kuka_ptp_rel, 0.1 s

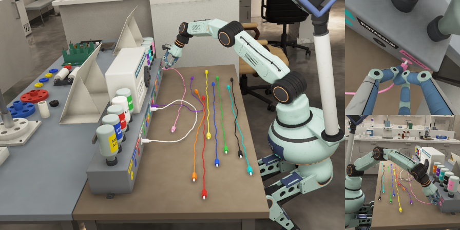R joints 68 44 52 42 58 22, 401 -643 60, 51 -21 -84, -25 -96 8, 5, tips 0 -7 145, -10 -5 127, -5 12 148. Torso joints 12. Base. Camera 819 1266 767, -19 -86 -47, -96 26 -9

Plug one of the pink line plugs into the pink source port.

PTP_REL {A1 -0.49, A2 1.10, A3 -3.41, A4 -2.77, A5 2.66, A6 3.28}
GRIP(0.0)
